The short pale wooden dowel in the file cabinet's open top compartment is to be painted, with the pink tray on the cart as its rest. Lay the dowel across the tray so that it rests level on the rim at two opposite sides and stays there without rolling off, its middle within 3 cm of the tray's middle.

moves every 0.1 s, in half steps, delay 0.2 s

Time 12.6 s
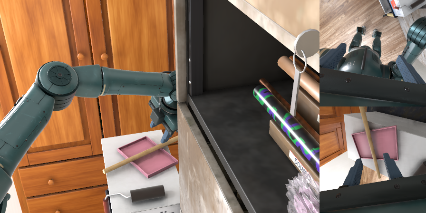C530 R490671504472587540551548429046e440604451 L397576462501600500583500445110e329553465

done
